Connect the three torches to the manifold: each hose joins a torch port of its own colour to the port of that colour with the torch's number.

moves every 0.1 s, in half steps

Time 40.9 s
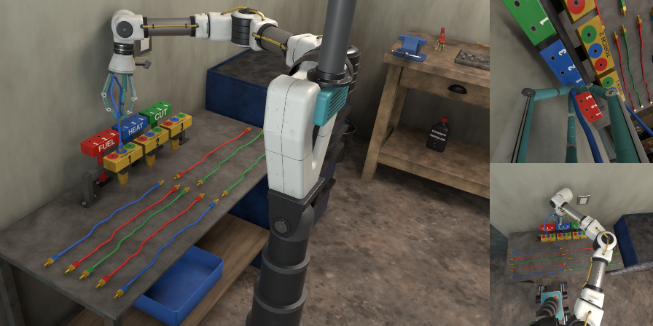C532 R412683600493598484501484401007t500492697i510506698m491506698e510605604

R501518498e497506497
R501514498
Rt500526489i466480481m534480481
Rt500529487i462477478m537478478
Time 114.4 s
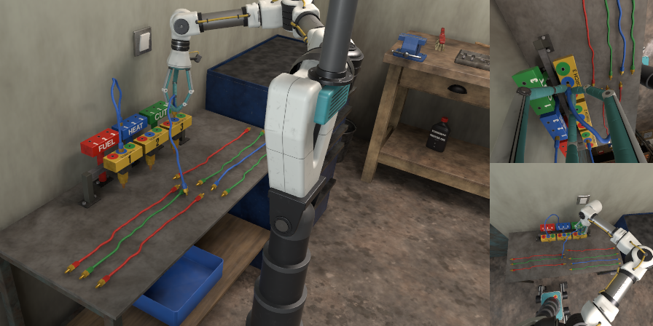C532 R455685624494599485524487404005t500484698i504502698m497505698e547594618

R501512494503500503500e504504501
R501516498e500502500
R501518498t500518493i473485485m525483485
R501518498
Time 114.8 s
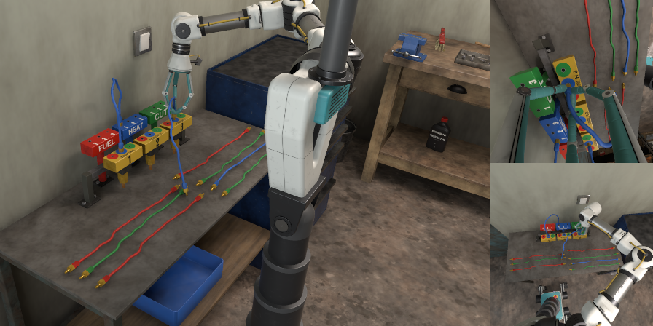C532 R455688624493599486524488404005t500483698i504502697m497504697e548594618

R501514496t500518494i472484484
R501512496t500520493i469482481m530480481
Rt500524492i465480478m534478478
Rt500527489i461478474m538476474
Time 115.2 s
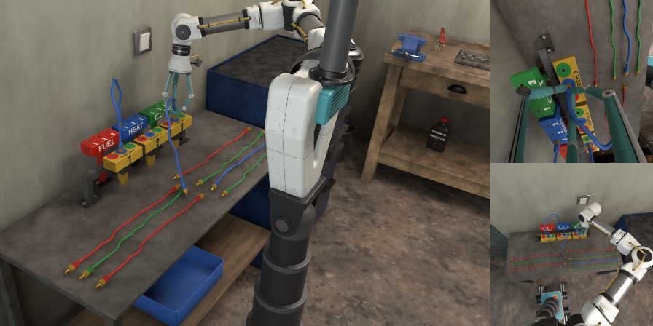C532 R454688624493599487524489404004t500483697i504502697m497504697e548595618

hold
Rm536477476
Rt500527490
Rt500525491i463479475m535477477
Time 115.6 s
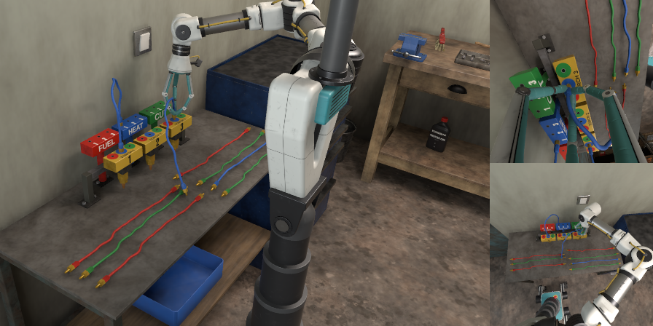C532 R454688624493599487524489404004t500484697i504502697m497504697e548595618

R503508495505500497500t500520493i468482480m529480482
R501510494513500493500t500516496i472484484m525483486
R500508492520500489500t500515496i474486486m523485487
R500506492522500487500t500513497i476487488m521486489
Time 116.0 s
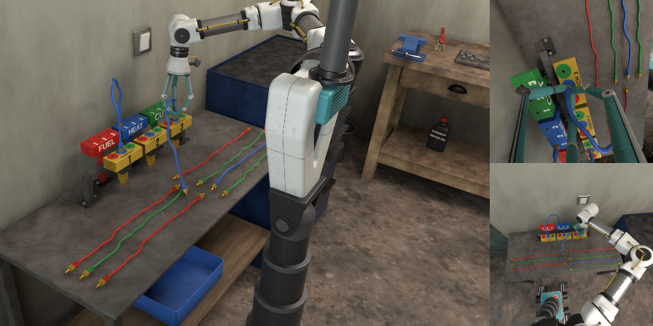C532 R454689624496600493524494403005t500482698i504501697m497503697e546594618

R501506494518500490500i478489489m520487490
Rt500514496i480490490m519488490
Rt500513496i481491491m518488491
hold
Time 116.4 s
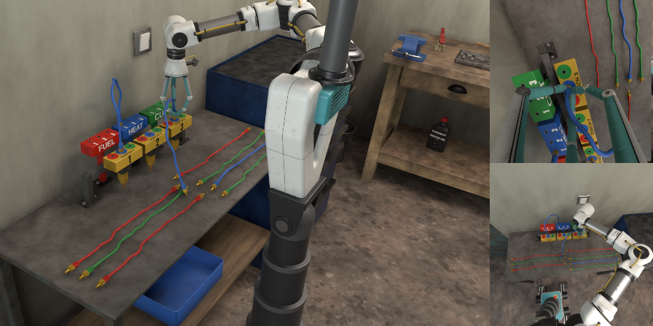C532 R455689624499600500524500403005t500482698i504501697m497503697e544593617

Ri482491491m517489491
Ri482491492
Rt500512497
Rt500511497i483492492m516489492
